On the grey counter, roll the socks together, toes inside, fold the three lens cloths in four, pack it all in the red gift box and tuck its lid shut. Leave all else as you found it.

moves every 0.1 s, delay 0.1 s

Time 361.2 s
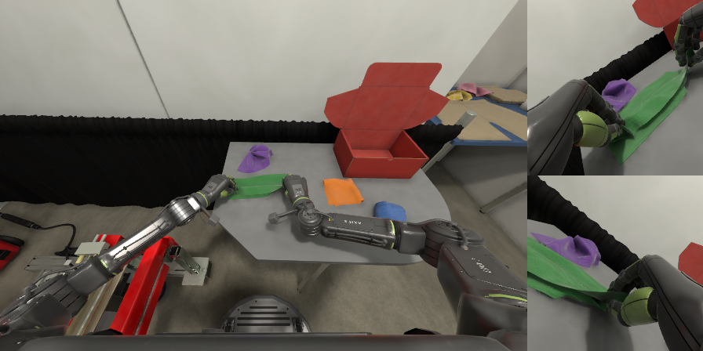C548 R523638359491577563490436577000t516544622i522556625m504556625r487552622l473554609e599597284 L472637357542577548465563431000t511456624i519451625m504450626r487453621l473451610e394610259 E500548

R501500496503499501500 L500501494504496499500
R500500497503500500500 L500500495
R500500498502500500500 L500500496502498500500
hold
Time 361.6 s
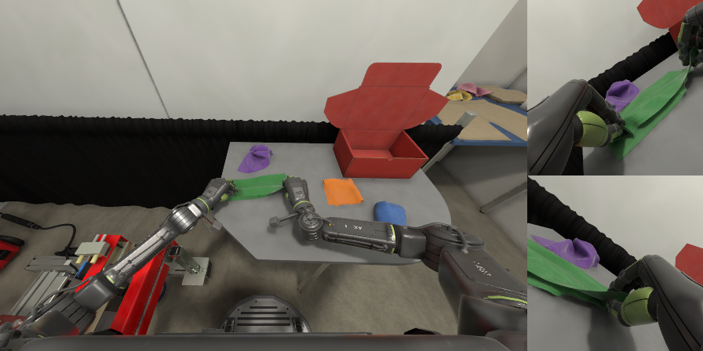C548 R523638358491575566490434574000t516544622i522556625m504556625r487552622l473554609e599597283 L472637356541574553468566432000t511456624i519451625m504450626r487453621l473451610e397614254 E500548

hold
hold
Rt501508497i499493498 L500499500t506477490i500513494m501508495r500499500l499499500
R500498500t500501500i499497499m499500500r500503500l500503500 L501498501t505488495i501506497m500503497r500496501l499496500
R500497501t500494502i499501500m500502501r500506500l500506500 L501497501t504503500i501493501m500495499r500492500l499491500
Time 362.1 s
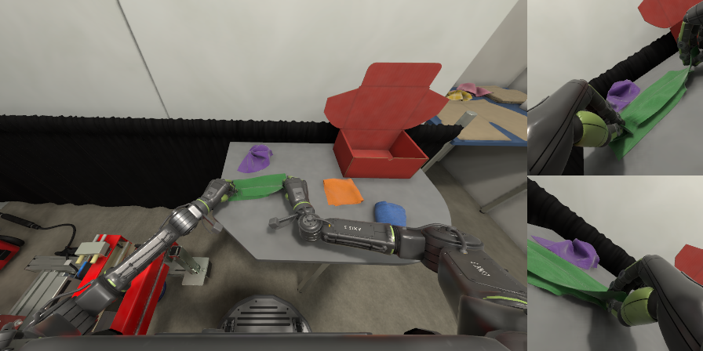C548 R523638358491574566490433574000t516544622i522556625m504556624r487552622l473554609e599598283 L471637356540574554469567432000t512456624i522451625m504449626r487452621l472451610e399615253 E500548

Rt500490502i500505500m500504501r500508500l500508500 L501497501t503505501i499494501m500496499
R500498501t500489502m500504501l500507500 L501498501500501500500t503513501i499485501m500490500r501492500l500491500
Rt500491501i500506500m500505500r500505500l500506500 L501498501t503510500i499492499m500495499r500494500
R500498500r500503500 L500497501t501509500i499492499m500493500r500492500l500493500
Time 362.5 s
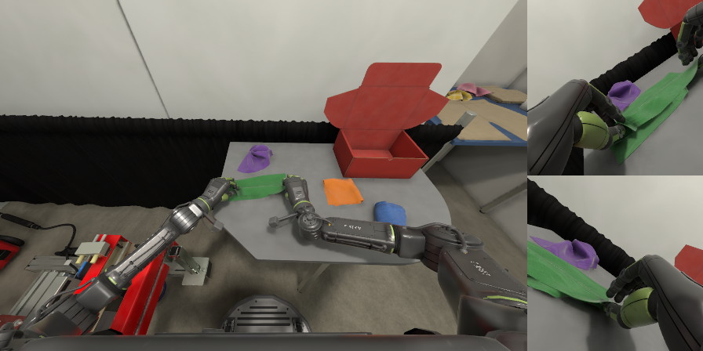C548 R523638359491574566490433574011t515534625i521560625m504560626r487560622l473562609e599597283 L472637357540574554469567432007t515464625i521441626m504441626r488443621l472441609e398615254 E500548

R500498500t500496500i500504501m500504500r500504500l500504500 L501497501t500504500i500498500l501495500
R500497500 L501497501t499503500i500498500m500496500r500495500l501495500
R500498500i500502500 L501497500
R500498500 L501498500i500499500
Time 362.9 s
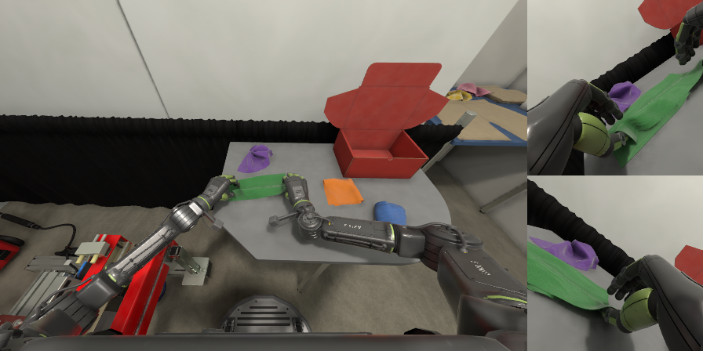C548 R523637359491574566490433574019t515530625i521564626m504564626r487564622l472566609e599597283 L472636357541574554469567432017t515469624i521437626m504437625r487437621l473435609e398615255 E500548

hold
hold
hold
R501499495m500501500r500501500l500501500 L499499495t500501500r500499500l500499500
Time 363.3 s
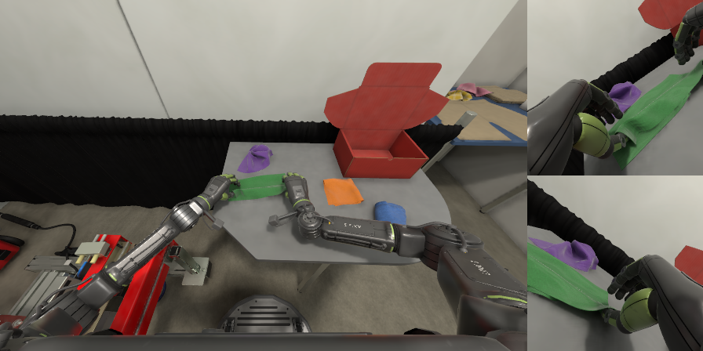C548 R522637360491574566490433574020t515529625i521565625m504564626r487565622l472567609e599597283 L472636358540574554469567432020t515470624i521436626m504436625r487436621l473433609e398614255 E500548

R501499491t500499500i500501500r500502500 L499499491t500502500i500499500m500499500r500498500l500498500
R501499487501501500500m500501500e502500498 L498498488
R501499485t500498500i500502500m500502500r500502500l500502500 L498498486t500502500i500498500m500498500r500498500l500498500
R502498486 L498498485
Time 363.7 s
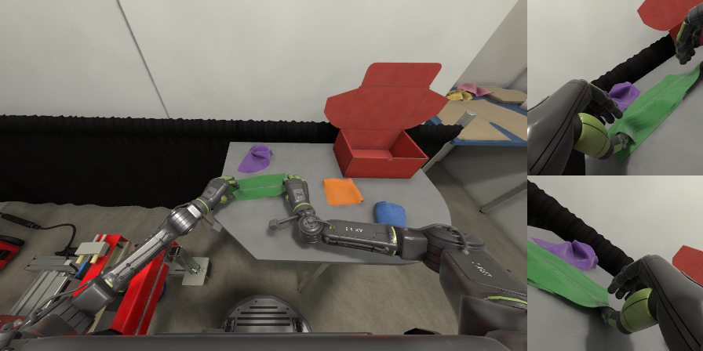C548 R523637355491574567491432573022t515528625i521566625m504565626r487567622l472568609e600597282 L472636353541574554469567432022t515472624i521435626m504435625r487434621l473432609e397615251 E500548

R502498487t500498500i500502500m500502500r500502500l500502500 L497498486t500502500i500498500m500498500r500498500l500498500
R502498490500500499500 L497498488l500499500
R501499493t500498500i500502500m500502500r500502500l500502500 L498498489i500498500m500498500l500499500
R502498496500499500500t500498500 L497497490500500501500m500499500
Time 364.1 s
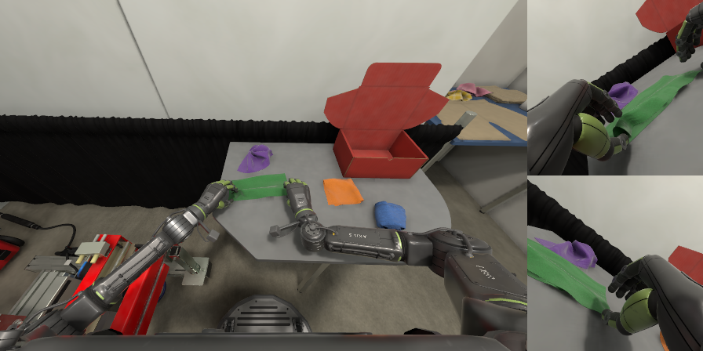C548 R523637351492574567490433573026t515526625i521568625m504568626r487568622l472570609e601598280 L470635348540574554469567432026t515474624i521433626m504432625r487432621l473430609e396615246 E500548

R504497497499497500500t500497500i500502500m500502500r500502500l500503500 L497496491499500501500t500501500m500499500r500499500l500499500
R505495498499496499500l500502500 L497494491498501502500
R506494498499495499500t500497500i500502500m500502500r500502500l500502500 L497493491498501503500t500502500i500499500m500499500r500498500l500498500
R507493498499493500500 L497492492498501503500m500499500r500499500
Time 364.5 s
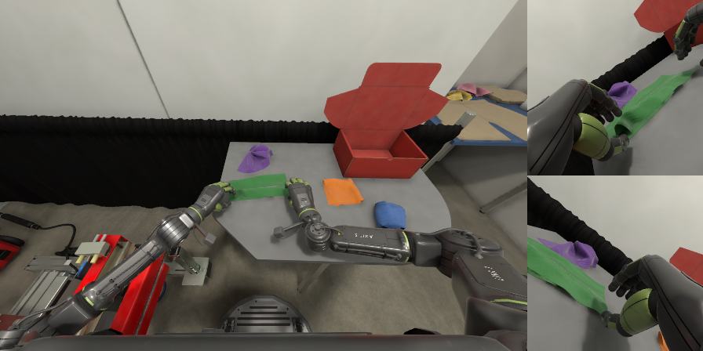C548 R525636350489575566486433573031t515524625i521570625m504569626r487570622l472572609e604596279 L469634345539576552467565431028t515475624i521432626m504432625r487431621l473429609e393613245 E500548

R508492499499491500500t500498500i500502500m500503500r500502500l500502500 L497491492497501503500i500498500m500498500r500499500
R509492499499489499500i500502500 L497488493496502504500m500499500r500499500
R510491499498488499500t500498500i500503500m500503500r500503500l500503500 L497487494496502505500t500501500m500499500l500499500
R511490499498488499500i500502500 L497487495495502505500m500499500r500499500
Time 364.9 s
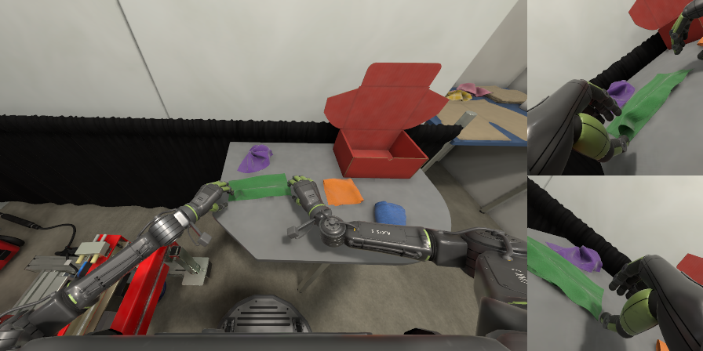C548 R529632350480576561474436572036t515522625i521572625m504573626r487573622l472574609e612587276 L467629341535581547461558429031t515476624i521430626m504430625r487429621l473428609e387606247 E500548

R511489500498486499500t500497500i500502500m500502500r500502500l500503500 L497486495495502506500t500502500i500499500r500499500l500498500
R512488500497485499500 L496485495494503506500m500499500e484475518
R513488500497484498500t500497500i500502500m500502500r500502500l500502500 L496484496494503507500i500499500m500499500r500499500e486474519
R514488500497483498500 L496483497494503507500i500499500m500499500r500499500
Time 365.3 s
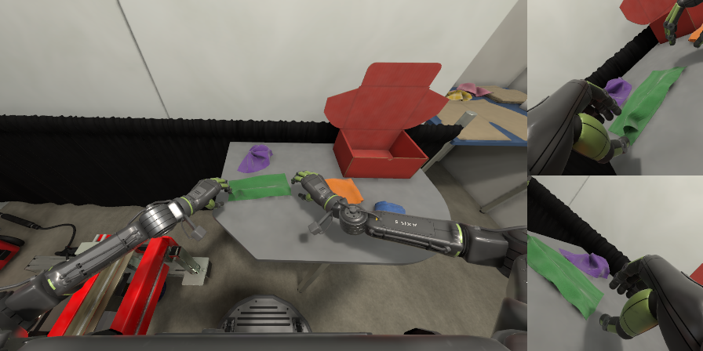C548 R533628350470579554460438568040t514519625i521574625m504574626r487575622l472577609e618580273 L465625340530587540454550426033t514477624i521429626m504429625r487429621l473426609e382599252 E500548

R514487501497483499500i500502500l500502500 L497483498494503507500t501501500m500499500r500499500l500499500
R511489500498486499500 L497487498495502506500
R508492500498490499500 L498490499496502504500
R504496499 L499494499498501502500
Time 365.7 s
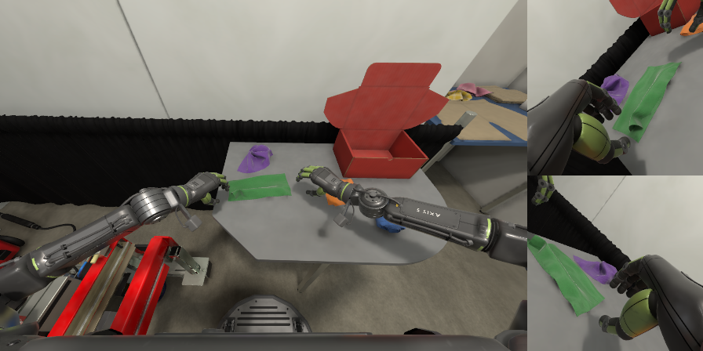C548 R538624350460582542443442558043t514518625i521576625m504576626r487576622l472579609e623573268 L464619338522592531447538424035t515478624i521428626m504428625r487428621l473425609e378590260 E500548

hold
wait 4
R499499499
hold
hold
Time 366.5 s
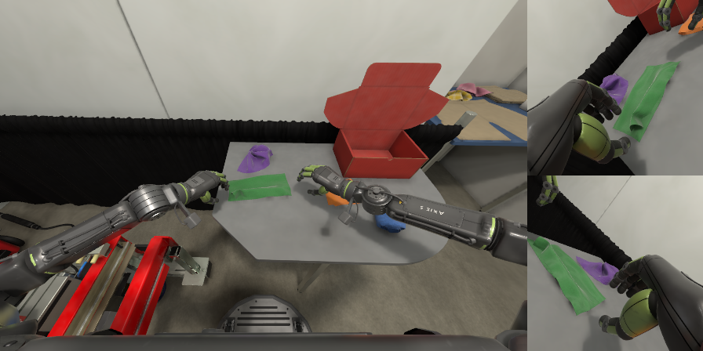C548 R538624349460582541443442558043t514518625i521576625m504576626r487576622l472579609e623573268 L464618338521593531446538424035t515478624i521428626m504428625r487428621l473425609e378590261 E500548

hold
R498500502501497501500l500499500 L504500504498502501500
R497501504502494502500i500499500 L509500509497504502500l500501500
R498505507502493502500 L514501514496505503500
R498506509502492503500t501501500m500499500r500499500l500499500e487536495 L516503517495506504500i500501500r500501500
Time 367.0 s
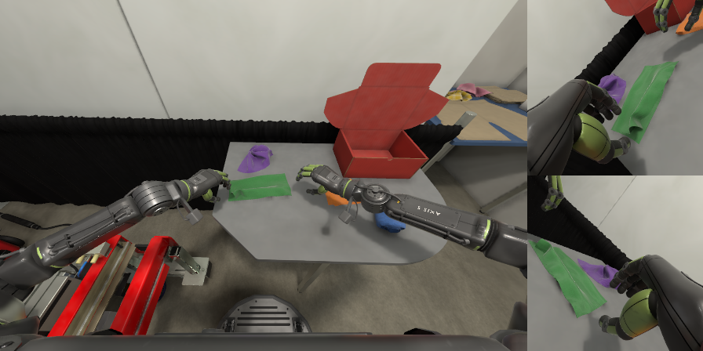C548 R537624351456580540440440554043t514518625i521576625m504576626r487576622l472578609e621581267 L466619341521594527443534425035t515478624i521428626m504428625r487428621l473426609e382591267 E500548

R498506510502491504500e484535497 L517504518494507505500t500499500m500501500
R498506508502490504500 L517504518495507505500t500500501l500501500
R497504508503490504500t500501500i500499500 L517505517495507504500t500495499i500504499m500502499r500501500
R496506507503491503500i499500500m500499500r500499500l500499500 L516507517495507504500t499500500i500501500m501500500r500501500
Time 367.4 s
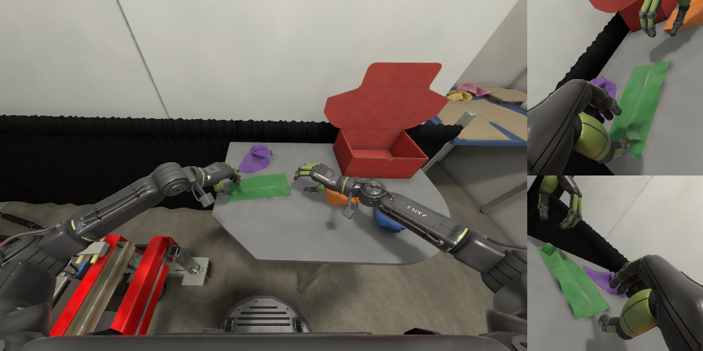C548 R536627354448577536437436545042t515518625i521575625m504575626r487575622l472578609e616591266 L473621348516597519434525429034t515478624i521429626m504429625r487428621l472426609e388591277 E500548

R496505508503491503500t500501500i500499500 L516507517496507504500t500499500m500501500
R496505507502491503500l500498500 L515507516497506504500i500499500m500499500r500501500l500501500
R496505507501491503500t500506499i500497500m500498499 L514508515497506504500t501495499i500503499m500501500
R496505506501491503500t500501500i500501500m500499500r500499500 L514509515497506504500t500499500i500501500m500499500
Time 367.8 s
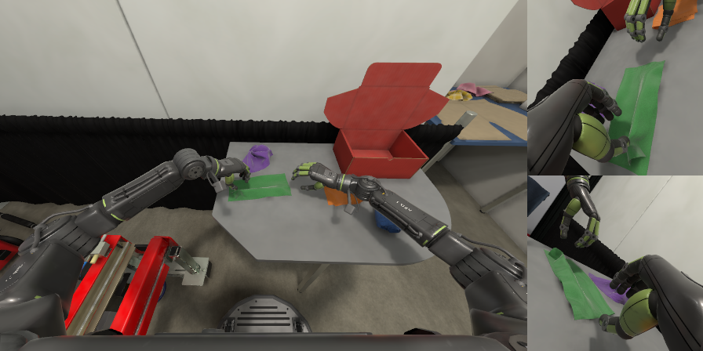C548 R534629358439573531435432533040t515519625i521575625m504574626r487575622l472577609e609598270 L480624355512599510426516434032t515477624i521430626m504429625r487429621l472427609e397591287 E500548

R496505506502491504500i500499500 L513510515497506503500m500501500
R496506505502492503500t500499500 L513511514497506503500m500501500
R496506505501492503500 L512512514497506504500i500499500
R496506505501491503500m500499500 L512514514498506504500
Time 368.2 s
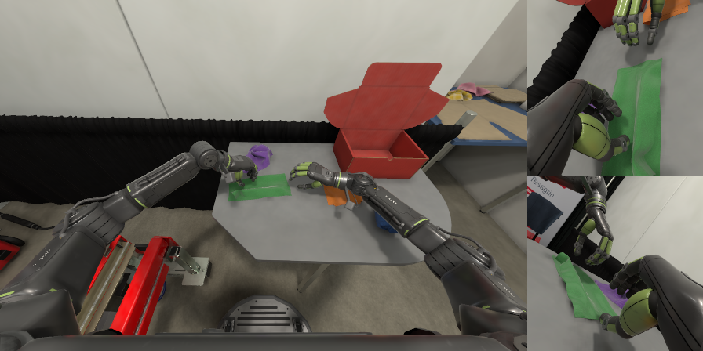C548 R532632360432569524435428523038t515521624i521574625m504573626r487574622l472576609e601601276 L485629361507600504420508441030t515475624i521431625m504430625r487430621l472428609e407590295 E500548

R496506504501491503500i500499500 L511516513498505503500
R495506503501492503500 L510517512498505503500
R496504502500494502500 L507513510499504502500
R497502501500496501500 L505509506500503501500
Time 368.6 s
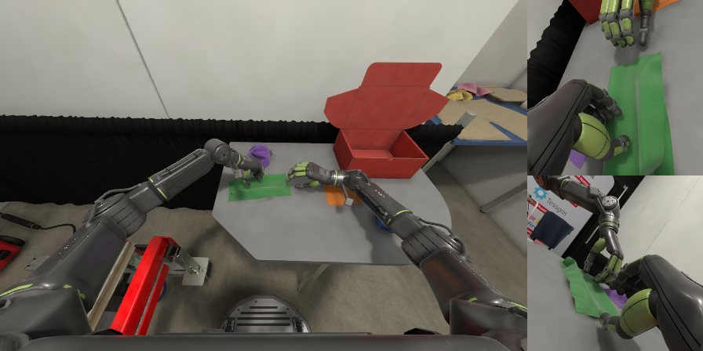C548 R530635362425564516437424513036t515521624i521572625m504572626r487574622l472576609e591601286 L491637368501600500414501449030t515476624i521430625m504430625r487430621l472428609e419590301 E500548

L502504502
R499499499500499500500
hold
hold
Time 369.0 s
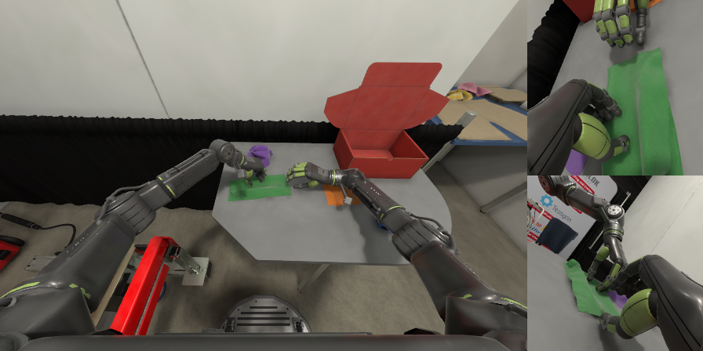C548 R530636362424564513437423511036t515521624i521572625m504572626r487574622l472576609e589600287 L492639369500600500413500450030t515476624i521430625m504430625r487430621l472428609e421591301 E500548

hold
hold
L499499499
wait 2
L499499499
L499500499
hold
L499501499
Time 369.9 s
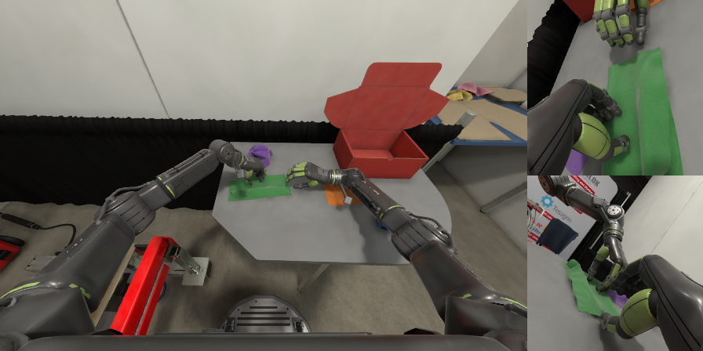C548 R530636363424564513437423511036t515521624i521572625m504572626r487574622l472576609e589600287 L491639369501600500413500450030t515476624i521430625m504430625r487430621l472428609e421591301 E500548

L500501499
L500501499
L500501499
hold
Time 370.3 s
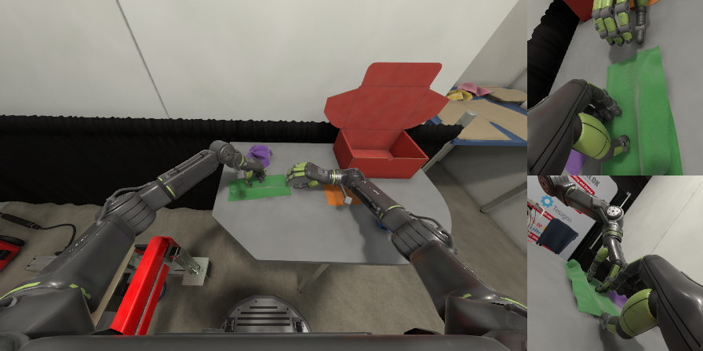C548 R530636363424564513437423511036t515521624i521572625m504572626r487574622l472576609e589600287 L491640369501600500413500450030t515476624i521431625m504430625r487430621l472428609e421591301 E500548

L499501498500500501500
hold
hold
R505498499r500499500l501499500 L501495499500496500500t500501500i500499500m500499500r500499500l500499500
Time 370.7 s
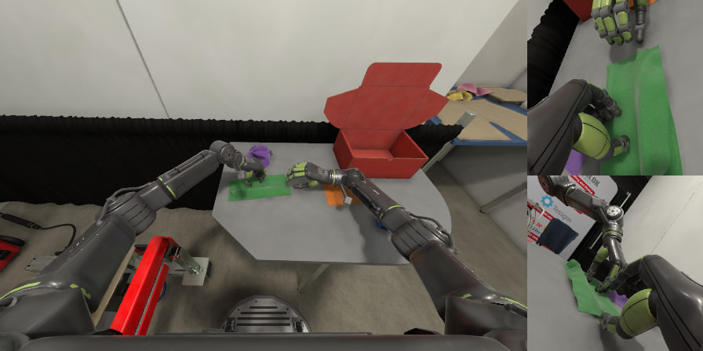C548 R530636363424564513437423511036t515521624i521572625m504572626r487574622l472576609e589600288 L491640369500600500413500450030t515476624i521431625m504430625r487430621l472428609e421591301 E500548

R511497499m500499500r500498500l501498500 L503489499500491500500t500503500i500497500m500497500r500498500l500498500
R514496499t500505499i500498499m500498499 L506486500500487500500m500498500
R514495498t500499500i500501500m500499500l500498500 L508488500500484500500t500503500m500498500r500498500l500498500
R513496498t500504500i500498500m500498500 L511492501500483500500i500499500r500498500
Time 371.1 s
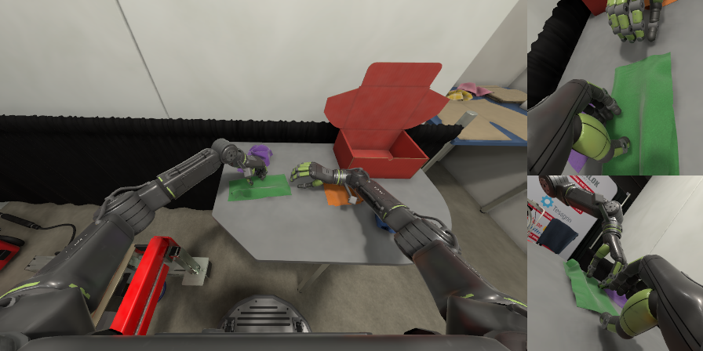C548 R535635362424564513437423511033t515524624i521571625m504571625r487572622l473574609e591599287 L494636369500600500424500435035t515478624i521428625m504428625r487428621l472426610e421590301 E500548

R511496498500501500500t500500501m500499500r500499500 L513496501500483500500t500502500i500498500m500498500r500498500l500498500
R508496498t500504500 L514498500500483500500
R507497497t500499500i500501500 L515498500500482500500t500502500i500498500m500498500r500498500l500498500
R506497497t500499500i500499500 L516497501500483500500
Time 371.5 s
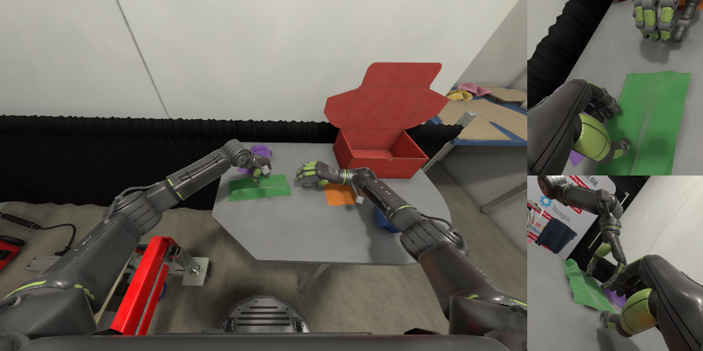C548 R539634362424564514437423512030t515525624i521570625m504570625r487571622l473573609e592599286 L499635370500600500440500420038t515480624i521426625m504426625r487426621l472424610e424591302 E500548

R506497497t500499500i500501500r500499500l500499500 L517498501500483500500t500502500i500498500m500498500r500498500l500498500
R505497498i500499500 L517499501500482501500
R503498498 L517499500500482501500t500502500m500498500r500498500l500498500
R502498498 L516499501501483500500r500499500
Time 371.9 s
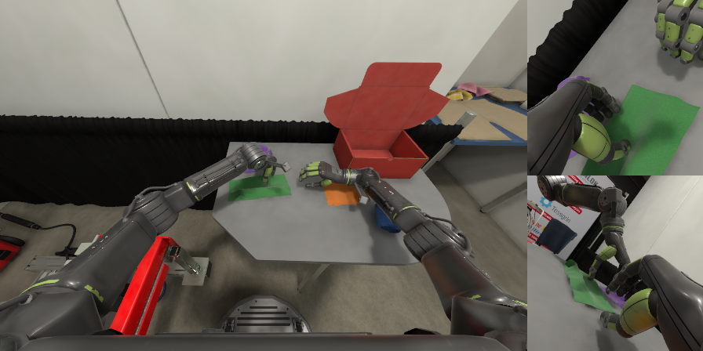C548 R542633361424564514437423512031t515524624i521570625m504570625r487570622l472572609e594598285 L508635371500600499466499406043t515482624i521424625m504424625r487424621l472422610e436593303 E500548

R501498498 L515501501501483500500
L515506501500483500500
R500499499 L516509501500483500500e529498501
L512508500501487500500e523496502
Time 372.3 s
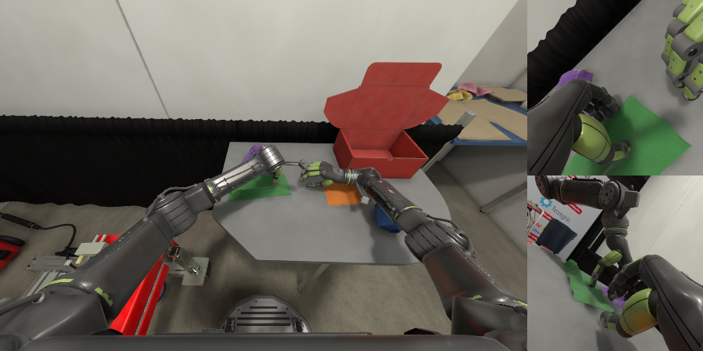C548 R542633361424564514437423512031t515524624i521570625m504570625r487570622l472572609e594598285 L514637372500600499488499401044t515483624i521424625m504423625r487423621l472421610e445594304 E500548

L508505500501491500500e516496501
L503502500e510497501
L500500499e504498501
hold
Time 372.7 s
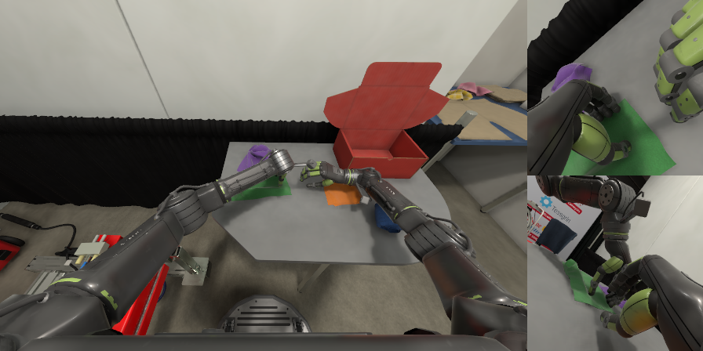C548 R542633361424564514437423512031t515524624i521570625m504570625r487570622l472572609e594598285 L517639372500600500500500400044t515483624i521424625m504423625r487423621l472421610e451592304 E500548

hold
hold
L499500499
L499501499
L499502499500499500500
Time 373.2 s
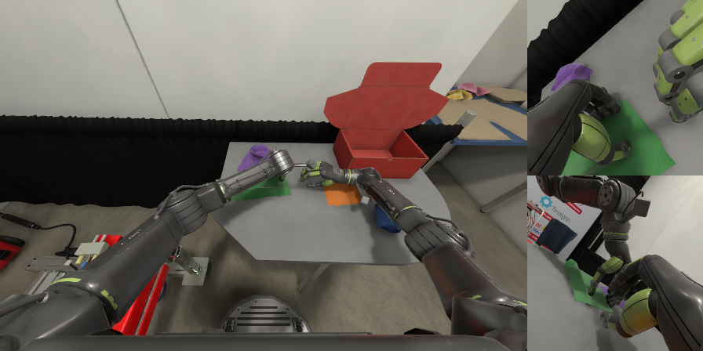C548 R542633361424564514437423512031t515524624i521570625m504570625r487570622l472572609e594598285 L517640372500600500499500400044t515483624i521424625m504423625r487423621l472421610e451592304 E500548

L499502499
L499502499
L499503499t501500500
hold
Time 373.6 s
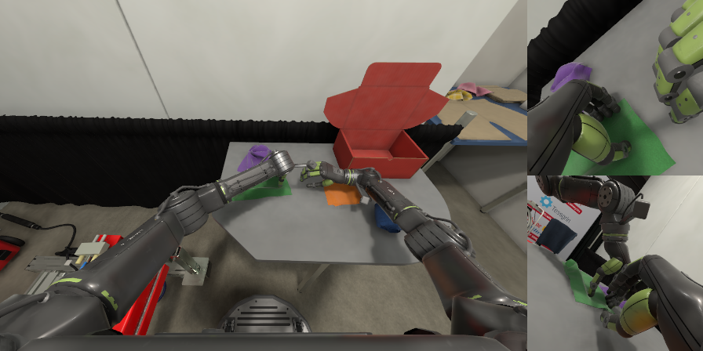C548 R542633361424564514437423512031t515524624i521570625m504570625r487570622l472572609e594598286 L517640372500600501500501400044t514483624i521424625m504423625r487423621l472421610e452592304 E500548

Li500499500
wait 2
Lt501495500i500502500m500501500r500506500l500506500
L499502500t502485498i500507500m500503500
L499502501t502476495i500512498m500506499
L498502501t502475493i500513497m500507498r500503500l500503500
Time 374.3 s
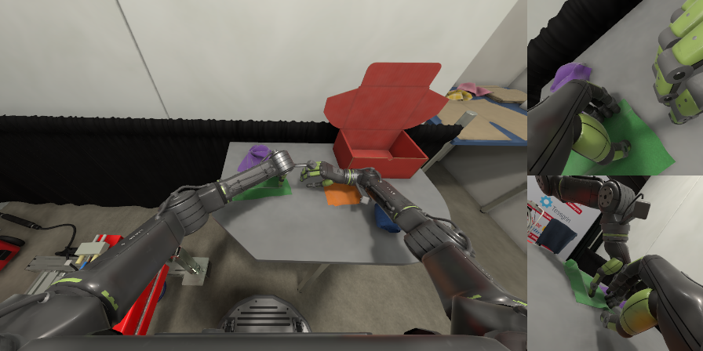C548 R542633362424564514437423512031t515524624i521570625m504570625r487570622l472572609e594598286 L517640373500600500500500400039t515480624i521426625m504425625r487427621l472426610e452592304 E500548

L498502501t502481494i500512497m500508498r500504500l500504500
L498501501t501490497i500508499m500507499r500505500l500505500
L499501501t501494499i500507499m500505500r500505500l501505500
L499501501t500495499i500506499m500504500r500505500l501505500
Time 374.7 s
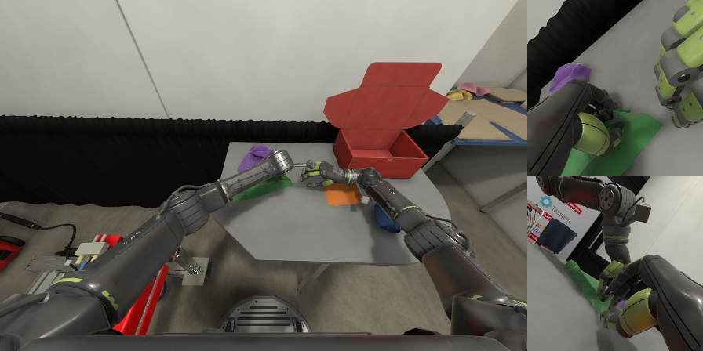C548 R542633361424564514437423512031t515524624i521570625m504570625r487570622l472572609e594598286 L517641374500600500500500400005t517456618i521439623m504434623r487432621l472430610e453592304 E500548

L499502501t501493498i500507499m500504500r500505500l500504500
L499502501m500504500r500504500l500504500
Lt501498500i500505500r500503500l500503500
Lt500501502i500502500m500501501r500503500l500503500
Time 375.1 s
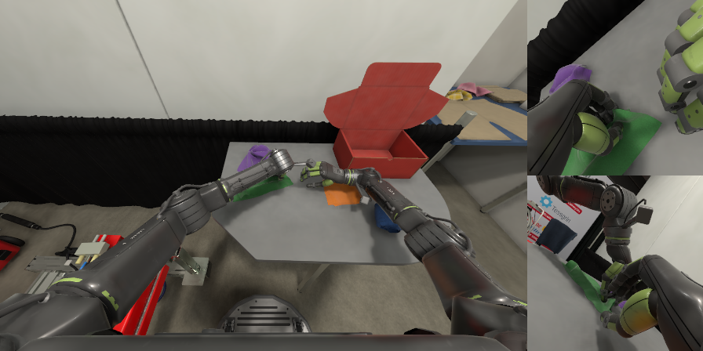C548 R542633361424564514437423512031t515524624i521570625m504570625r487570622l472572609e594598286 L517640375501600501500501400001t516456619i521441623m504438623r487438622l472436610e453591304 E500548

Lt500504503r500503500l500503500
Lt500505503i500500501r500503500
Lt500505502r500503500l500502500
Lt500504501i500499501l500502500
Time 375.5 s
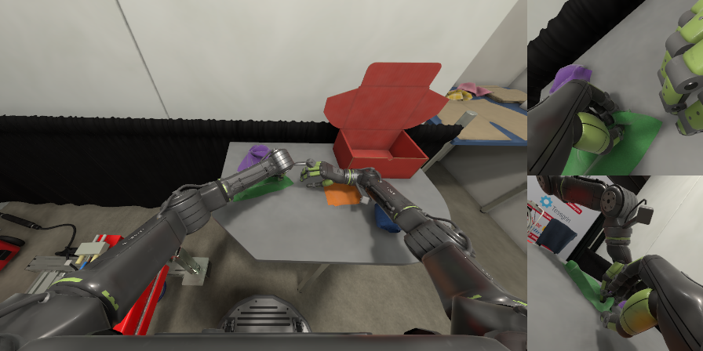C548 R542633361424564514437423512031t515524624i521570625m504570625r487570622l472572609e594598286 L517640375501600501500501400005t516461623i521442624m504439624r487442622l472440610e453591304 E500548

Lm500500501r500502500l500502500
Lt500503501
Lt499503501i500498501
hold
L499499498t500504501i500497501m500498501r500499500l500498500
L498495499t500506501i500495501m500497500r500495500l500495500e498495503
L497487499500502500500t500510501i500491501m500493500r500491500l501492500e494490507
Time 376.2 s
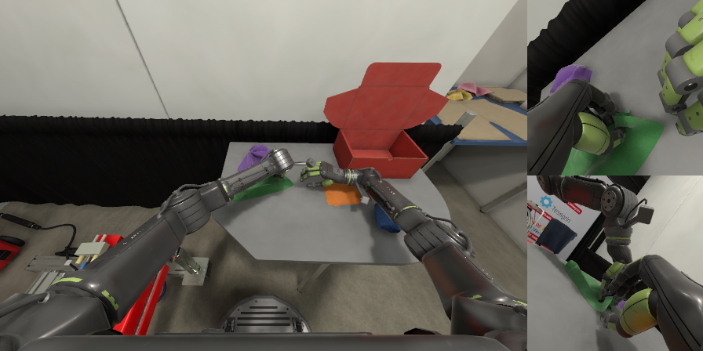C548 R542633361424564514437423512031t515524624i521570625m504570625r487570622l472572609e594598286 L517640375500600500500500400010t515465623i521441625m504439625r487443622l472441610e453591305 E500548

R499498499500501499500 L497480499500504500500t500506501i500495500m500497500l500493500e490484509
R499498500500504499500 L494478498500507500500t500507500i500494500m500494500r500492500l500492500e485485509
R499499501501506500500 L491479498500512500500t500503500i500497500m500497500
R499499501501506500500 L489486498499514500500t500503500i500497500m500497500r500496500l500495500
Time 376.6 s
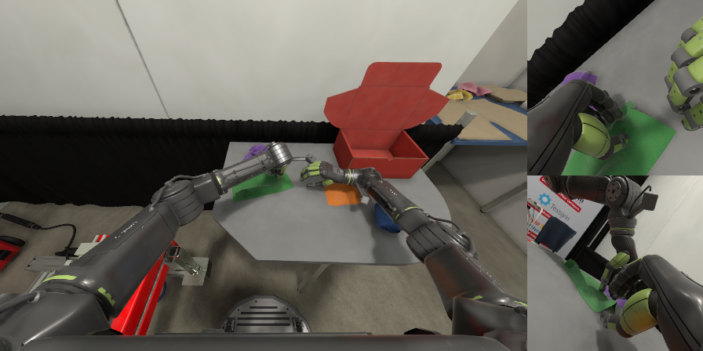C548 R542633362425565516437424514031t515524624i521570625m504570625r487570622l472572609e596599283 L515632374500600500492500400025t515473624i521433625m504433625r487433622l472432610e446585308 E500548

R499498502500506500500 L488492498499515500500
R499498502500505500500 L487497497500515500500
R498499502500504500500 L486499496500516500500
R497499502500504500500 L486500495500517500500
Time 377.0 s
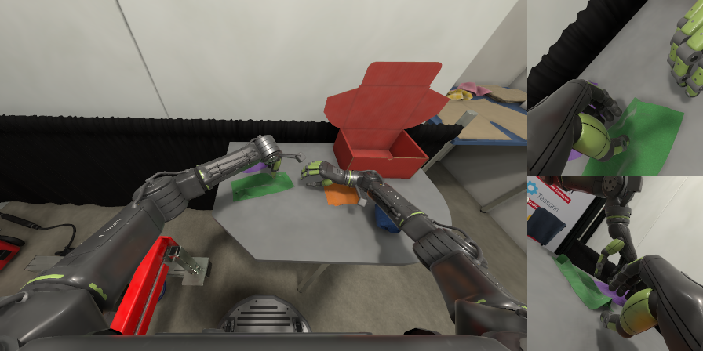C548 R542633363427564522438424518031t515524624i521570625m504570625r487570622l472572609e598599281 L511630374499600500473500404029t515475624i521431625m504431625r487430622l472428610e439585308 E500548

R497499503500504500500 L485500495500517499500
R496499503500503500500 L484500494500517499500
R496500503500503500500 L483500494500518500500
R495500503500503500500 L483500495500517500500
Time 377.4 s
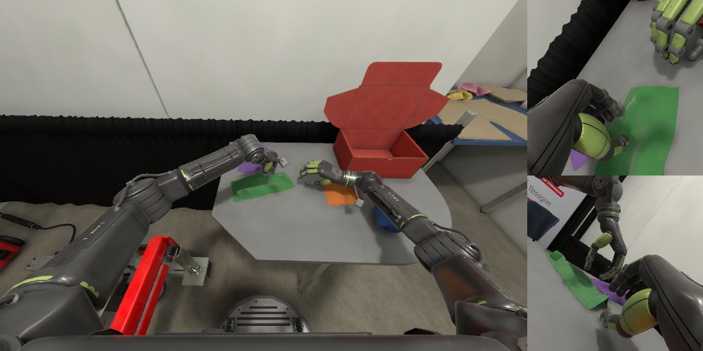C548 R542633365428564526439424522031t515524624i521570625m504570625r487570622l472572609e598600280 L505630372500600500449500414029t515475624i521431625m504431625r487430622l472428610e429585307 E500548

R495500504501503500500 L484501495500517499500
R494500504501503500500 L485501494500516499500
R494501504500504500500 L486502494500514500500
R492501505500504500500 L487504494500513500500e491497498
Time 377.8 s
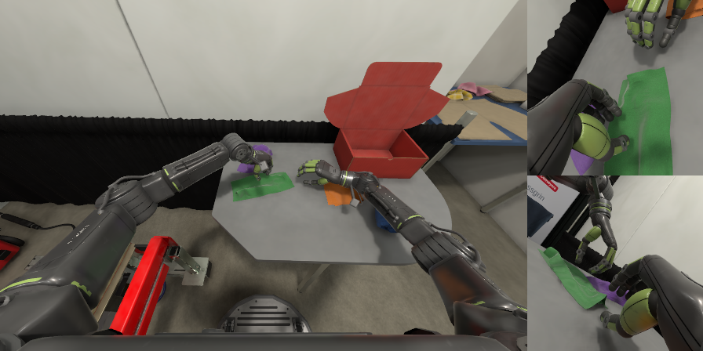C548 R540634367429564529440423524031t515524624i521570625m504570625r487570622l472572609e597601280 L499631370500600500429500430029t515475624i521431625m504431625r487430622l472428610e422585305 E500548

R489500506500503500500 L487507495500512500500
R486500507500503500500 L487511496500510500500
R483501507500503500500 L488516495499509500500
R485501505500503500500 L491514496500508500500
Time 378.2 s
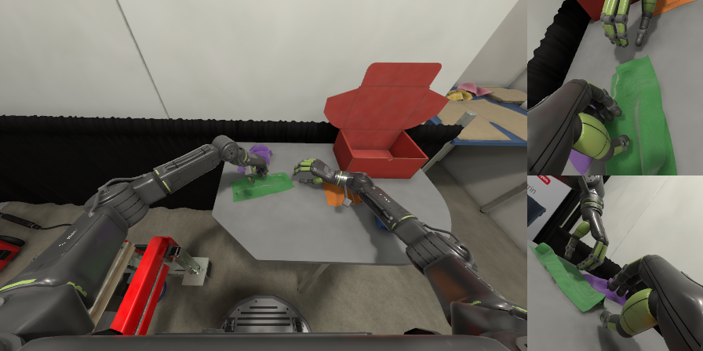C548 R535635371431564533442423528031t515524624i521570625m504570625r487570622l472572609e594603281 L493636368500600500417500445029t515475624i521431625m504431625r487430622l472428610e418586303 E500548

R489500504 L493510497500505500500
R493500502 L496505497500503500500
L499501498500501500500
L500499499
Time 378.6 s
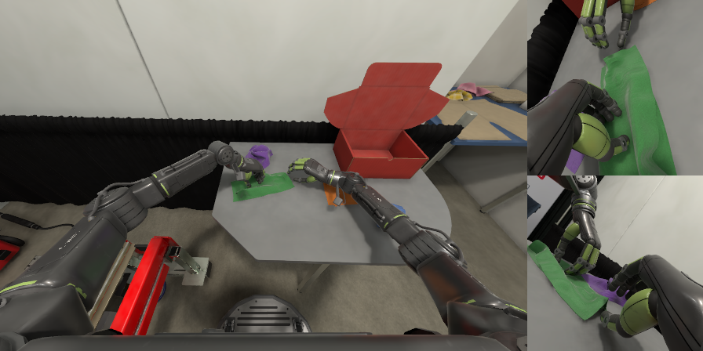C548 R531636373431564534443423529031t515524624i521570625m504570625r487570622l472572609e592604282 L490640367500600500413500451029t515475624i521431625m504431625r487430622l472428610e417587302 E500548

hold
hold
R501498498 L498494498501499499500
R502497497t500499500r500501500l500501500 L496488497502499497500t500501500i500499500m500499500
R503495496 L493481494502498495500
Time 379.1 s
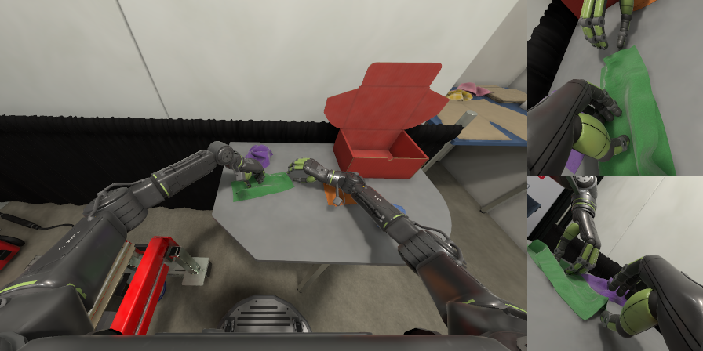C548 R531636372431564534443423529031t515524624i521570625m504570625r487570622l472572609e592604282 L490639367500600500413500450029t515475624i521431625m504431625r487430622l472428610e416587301 E500548

R504494495i500501500m500501500 L491477493503497494500r500499500
R504493495 L490477491505497493500t500501500
R504493495t500499500i500502500m500502500r500501500l500501500 L489481490505497492500m500499500l500499500
R503492494 L487488489505497491500
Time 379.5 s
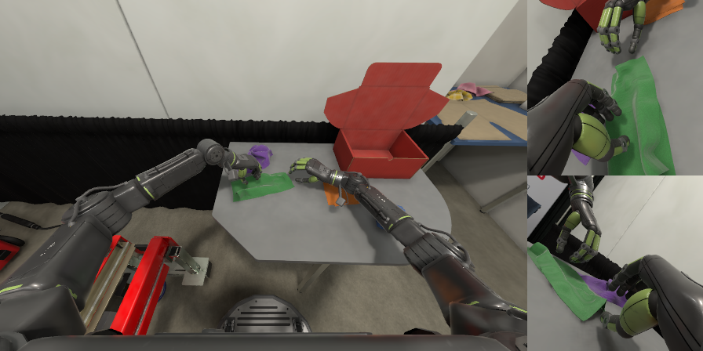C548 R533634371432564534443423529033t515523624i521571625m504571625r487571622l472573609e595603280 L487630364510599507416512447031t515476624i521430625m504430625r487429622l472428610e405587296 E500548

R502492494500501500500t500498500m500502500r500502500l500502500 L486493489506496491500
R503492494500501499500t500499500m500501500 L484498485507496491500
R503491493500501498500t500498500i500501500m500501500r500502500l500502500 L481499481507496490500t500501500i500499500
R503489493499502498500 L479500479508495489500
